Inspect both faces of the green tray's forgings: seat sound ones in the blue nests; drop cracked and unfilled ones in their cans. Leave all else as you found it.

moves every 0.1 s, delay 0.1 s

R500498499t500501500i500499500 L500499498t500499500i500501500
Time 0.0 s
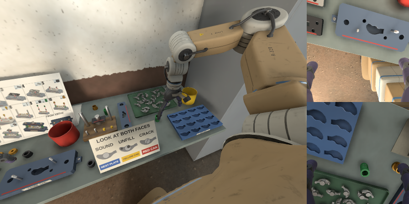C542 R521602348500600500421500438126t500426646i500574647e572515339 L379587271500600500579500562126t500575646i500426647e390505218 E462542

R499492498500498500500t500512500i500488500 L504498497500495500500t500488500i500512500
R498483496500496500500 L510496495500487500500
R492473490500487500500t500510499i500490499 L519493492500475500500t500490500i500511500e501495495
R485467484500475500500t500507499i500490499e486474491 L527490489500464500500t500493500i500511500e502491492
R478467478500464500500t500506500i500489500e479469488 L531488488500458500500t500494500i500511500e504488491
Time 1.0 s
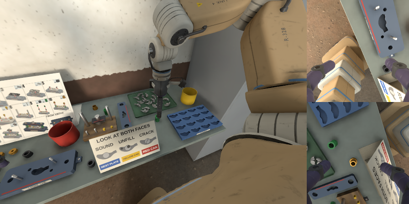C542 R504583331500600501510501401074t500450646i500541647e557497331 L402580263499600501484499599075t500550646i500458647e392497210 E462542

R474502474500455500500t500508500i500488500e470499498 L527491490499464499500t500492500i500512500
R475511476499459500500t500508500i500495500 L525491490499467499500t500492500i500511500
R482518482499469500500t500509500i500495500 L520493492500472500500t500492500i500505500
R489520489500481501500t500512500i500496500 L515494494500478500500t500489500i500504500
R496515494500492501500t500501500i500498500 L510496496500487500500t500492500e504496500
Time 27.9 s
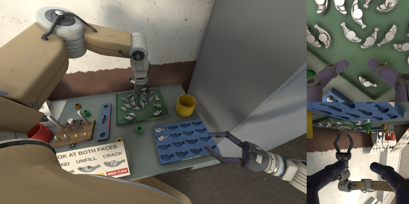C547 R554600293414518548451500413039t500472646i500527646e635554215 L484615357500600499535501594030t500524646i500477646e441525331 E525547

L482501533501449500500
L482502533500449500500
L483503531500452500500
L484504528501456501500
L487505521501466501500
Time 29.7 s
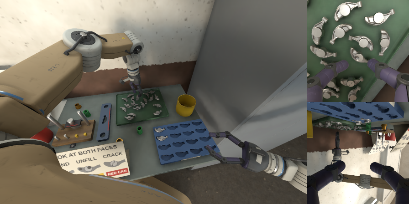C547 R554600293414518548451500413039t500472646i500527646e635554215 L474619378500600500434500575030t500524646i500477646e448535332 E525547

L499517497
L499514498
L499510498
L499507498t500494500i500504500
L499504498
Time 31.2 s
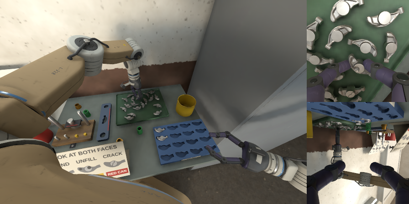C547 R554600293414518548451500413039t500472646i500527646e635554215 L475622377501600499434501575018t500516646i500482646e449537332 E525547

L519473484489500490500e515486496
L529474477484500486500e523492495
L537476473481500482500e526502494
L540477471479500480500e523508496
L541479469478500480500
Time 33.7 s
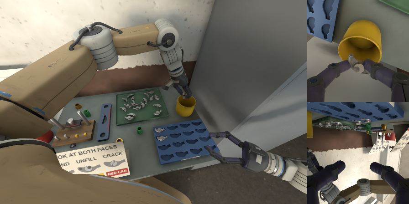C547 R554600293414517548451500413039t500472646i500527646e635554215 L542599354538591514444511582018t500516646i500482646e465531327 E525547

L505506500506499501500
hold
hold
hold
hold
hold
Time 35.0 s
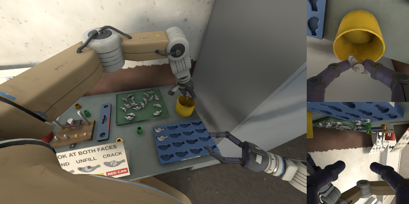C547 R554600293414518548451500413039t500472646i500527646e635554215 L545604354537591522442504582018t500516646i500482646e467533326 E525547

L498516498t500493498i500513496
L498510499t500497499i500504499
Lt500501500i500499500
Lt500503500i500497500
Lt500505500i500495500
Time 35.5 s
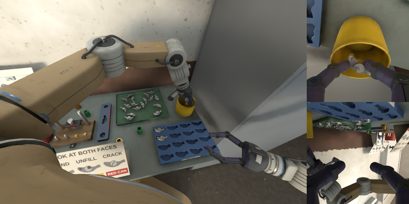C547 R554600293414518548451500413039t500472646i500527646e635554215 L544609354537591522442504582022t500518646i500480646e467536326 E525547

Lt500508500i500494500
Lt500506500i500496500
Lt500503500
hold
hold
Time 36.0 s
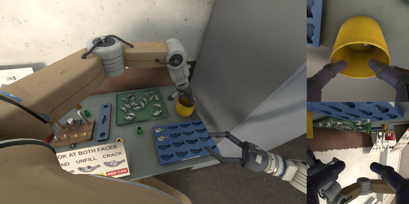C547 R554600293414518548451500413039t500472646i500527646e635554215 L544609354537591522442504582034t500525646i500475646e467536326 E525547

L499499499
hold
hold
hold
L498489499t500497499i500503499
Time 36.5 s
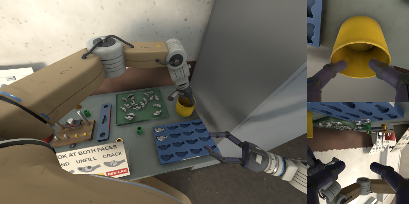C547 R554600293414518548451500413039t500472646i500527646e635554215 L545609354537591522442504582034t500525646i500475646e467536326 E525547

L496481499t500494498i500508498
L488480499498498501500t500498500i500503500
L477486499496494502500t500496499i500506499
L461492500493489502500t500503501i500497501
L447499501491485503500
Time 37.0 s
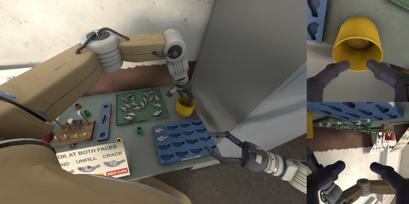C547 R554600293414517548451500413039t500472646i500527646e635554215 L538602354534592520438506578023t500521645i500481645e460532329 E525547

L438504501490483504500t500503501e460492510
L433506500489481505500e459481506
L431508499489480506500e459481503
L432510500490480507500e462488501
L432511500491480507500e463491499
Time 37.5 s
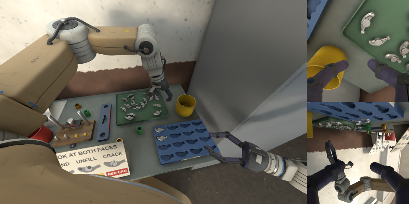C547 R554600293414518548451500413039t500472646i500527646e635554215 L506605354522597513416512553030t500524646i500477646e439526332 E525547

L433512500491480507500e463496498
L434513500492480507500e466499497
L435514500493481507500e470501496
L438515500494481507500e471504495
L444515500494483507500e475506495
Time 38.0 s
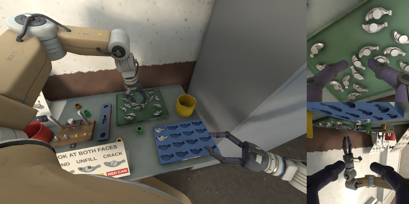C547 R554601293414518548451500413039t500472646i500527646e635555215 L472613354507600505402506518030t500524646i500477646e420526330 E525547

L458514500496488505500
L473511500498492504500
L487506499
L496501498500499501500
L500499498
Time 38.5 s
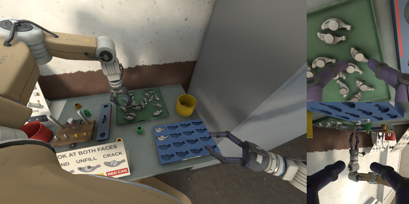C547 R554600293414518548451500413039t500472646i500527646e635554215 L456618354500600500400500502030t500524646i500477646e414528328 E525547

hold
hold
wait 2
L501498500
hold
hold
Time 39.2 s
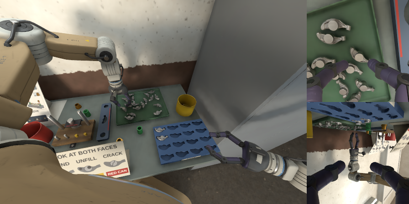C547 R554600293414518548451500413039t500472646i500527646e635554215 L457618354500600500400500502030t500524646i500477646e414528328 E525547

hold
L500507498500499500500
L500514497500498500500
L500516498500498500500
L499513499
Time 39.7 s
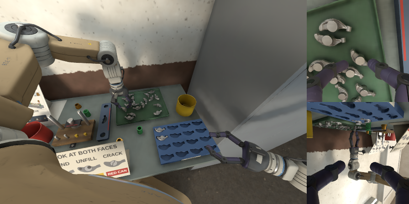C547 R554600293414518548451500413039t500472646i500527646e635554215 L457623354500600500400500500030t500524646i500477646e415531329 E525547

L499510499
L500507499t500495500i500504500
L500504498
L499502498t500495500i500504500
L499500499t500495500i500504500
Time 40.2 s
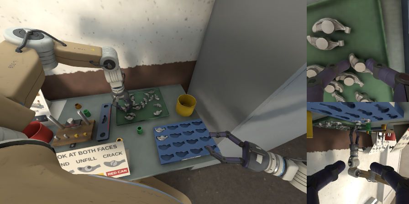C547 R554600293414518548451500413039t500472646i500527646e635554215 L457627354500600500400500500022t500519646i500480646e416533329 E525547

Lt500495500i500504500
Lt500498499i500503499
Lt500494497i500510496
L500498499t500490496i500516494
L500490499t500490496
L500482498t500489496i500515494
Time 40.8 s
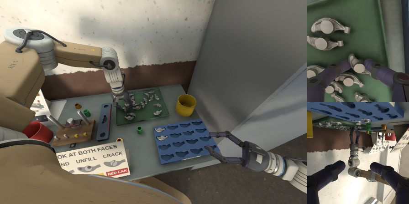C547 R554600293414518548451500413039t500472646i500527646e635554215 L457627354500600500400500500018t500517646i500482646e415532329 E525547

L503477496499503499500
L508476493499507496500
L516474486497515492500
L523474479496523488500
L529475474497529485500
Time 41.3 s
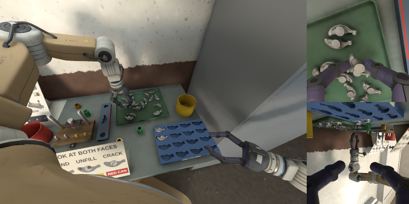C547 R554600293414518548451500413039t500472646i500527646e635554215 L462615350508600497401508514018t500517646i500483646e412527327 E525547

L533476471498531482500e490493495
L534477470499532480500
L535478470500532479500
L535480470503531478500
L535480470505530477500
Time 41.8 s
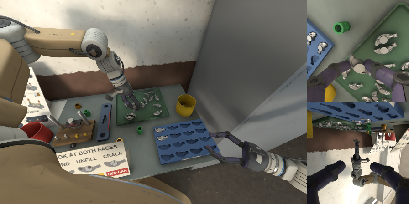C547 R554600293414518548451500413039t500472646i500527646e635554215 L480604335534593484431536563018t500517646i500483646e406527325 E525547

L535480469506530476500
L534482471507528476500
L533483471509526476500
L529485474509522477500
L523488480508517482500e502506501
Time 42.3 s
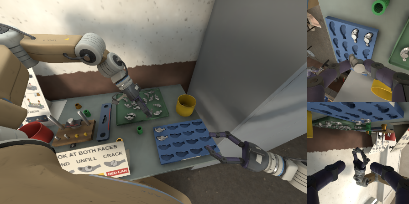C547 R554600293414518548451500413039t500472646i500527646e635554215 L498595321558577473487542590018t500517646i500483646e404531325 E525547

L516492486505511487500e503503501
L508495493503506493500
L502498497501502497500
L500499499
hold
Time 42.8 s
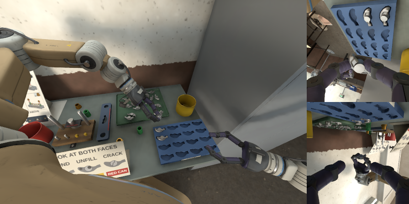C547 R554600293414518548451500413039t500472646i500527646e635554215 L504592316565569469506536593018t500517646i500483646e404532325 E525547

hold
L501502496504502502500
L503506493508505505500
L505512487514510510500
L507516484518514513500
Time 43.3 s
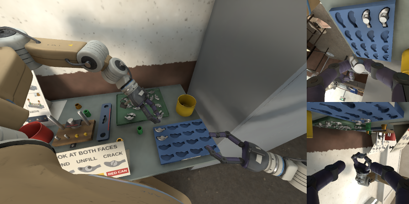C547 R554600293414518548451500413039t500472646i500527646e635554215 L505595314560574471509530595018t500517646i500483646e411529327 E525547

L508520481521517516500
L509522480521519517500
L509524479520521519500
L510525478519523520500
L509523480516521520500
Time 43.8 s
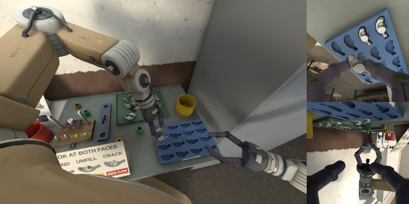C547 R554600293414518548451500413039t500472646i500527646e635554215 L509607305527595487537503593018t500517646i500483646e446520330 E525547

L507521482513518518500e574493477
L505518486509514513500
L502513491505510509500
L500507495
L499502498
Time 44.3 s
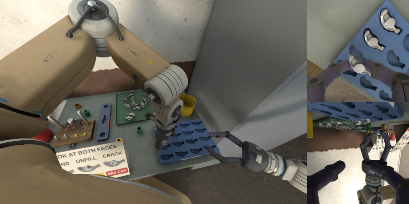C547 R554600293414517548451500413039t500472646i500527646e635554216 L511617299500600500560500580018t500517646i500483646e471519321 E525547

hold
hold
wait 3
L498499500
hold
hold
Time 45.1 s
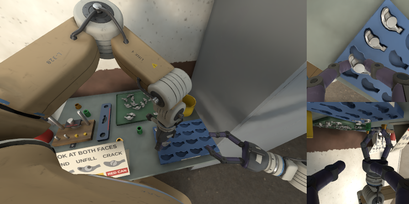C547 R554600293414518548451500413039t500472646i500527646e635554215 L511617299500600500560500580018t500517646i500483646e471519322 E525547

hold
L498503499500501500500
L497507499500502500500
L497510499
L498511499
L499510499
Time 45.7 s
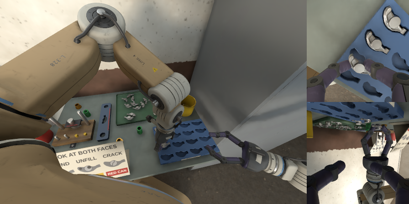C547 R554600293414518548451500413039t500472646i500527646e635554215 L511622298500600499561500579018t500517646i500483646e472522322 E525547

L499507500t500492497i500511496
L498504500t500497499i500504499
L498502499t500501500i500499500
L499500499t500503500i500497500
Lt500504500i500496500
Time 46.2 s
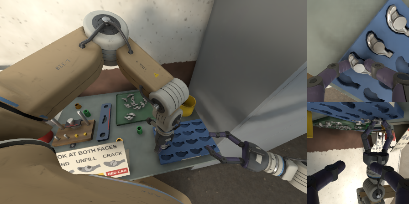C547 R554600293414518548451500413039t500472646i500527646e635554215 L511624298500600500561500579022t500519646i500480646e472524322 E525547

L499499500
Lt500503500i500498500
Lt500502500
Lt500502500
hold
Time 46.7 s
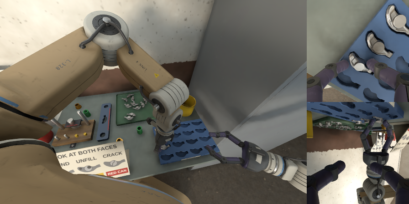C547 R554600293414518548451500413039t500472646i500527646e635554215 L511624299500600500561500579029t500523646i500478646e472524322 E525547

L499496499t500498500i500503500
L499491499t500494498i500508498
L500490502t500498500i500502500
L502493507t500501501i500498501
L502498508t500503501
L501502505
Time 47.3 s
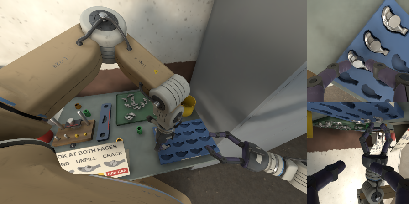C547 R554600293414518548451500413039t500472646i500527646e635554216 L512621300500600500561500579024t500521646i500480646e471523322 E525547

L499503500
L499502499
L499501499
L500501500
hold
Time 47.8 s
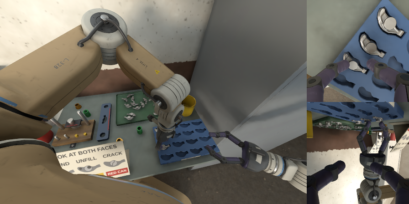C547 R554600293414518548451500413039t500472646i500527646e635554215 L512623301500600500561500579027t500522646i500479647e472524322 E525547

L500500499
L500501499
hold
L500499500
L500497500
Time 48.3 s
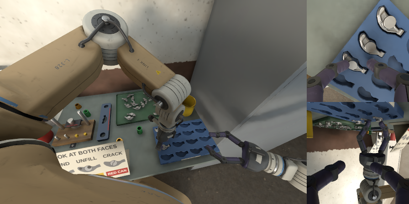C547 R554600293414518548451500413039t500472646i500527646e635554216 L512623301500600499561501579027t500522646i500479646e472524322 E525547

L499494497
L497491492501500500500
L496492490
hold
hold
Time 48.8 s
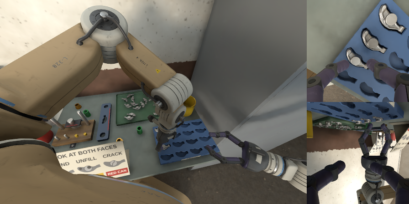C547 R554600293414517548451500413039t500472646i500527646e635554215 L512621299500600500561500579027t500522646i500478647e473522321 E525547

hold
L495493506500495500500
L490488514500488500500
L482486527500478500500
L476489538500469500500e465493514
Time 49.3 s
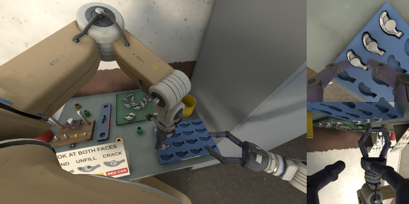C547 R554600293414517548451500413039t500472646i500527646e635554216 L510618303500600500552500585027t500522646i500478647e466520324 E525547

L472491546500463500500
L470493548500461500500
L469495550500460500500
L469496550500459500500
L469498549500460500500
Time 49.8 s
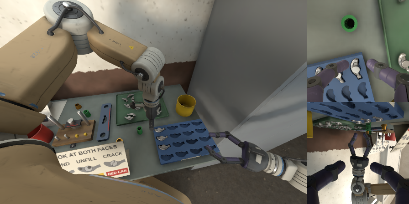C547 R554600293414518548451500413039t500472646i500527646e635554215 L496615327500600499488501599027t500522646i500478647e446520330 E525547

L469499551501459500500
L469499551501459501500e481505502
L470500549501459501500e487504501
L470500550501459500500
L470502550501460500500
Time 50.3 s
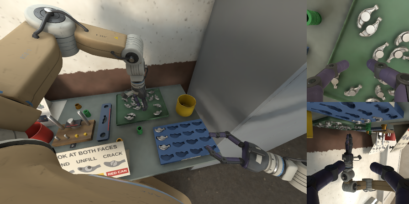C547 R554600293414518548451500413039t500472646i500527646e635554215 L480615353500600499424500565027t500522646i500478647e435523331 E525547

L471504546501463500500
L473505543501465501500
L480506533501473501500
L488506521501483500500
L494504509501492500500
